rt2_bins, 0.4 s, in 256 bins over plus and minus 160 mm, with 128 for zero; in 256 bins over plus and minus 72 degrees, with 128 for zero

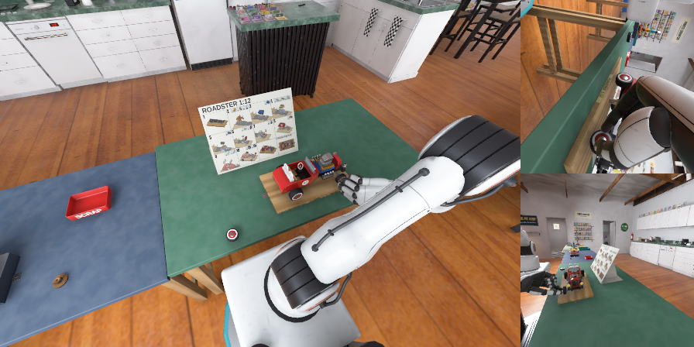R 311 -395 47, 88 -2 -47, 2 100 0, 4, tips 21 48 177, 22 85 178, 9 62 105, -14 57 94, -30 55 85. Base. Camera 8 124 733, 56 -24 -79, -39 -92 0

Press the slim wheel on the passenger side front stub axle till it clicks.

0 138 128 128 128 128 128 248 128 128 128 128 128 128 128 128 128 128 128 128 128 128 128 128 128 128
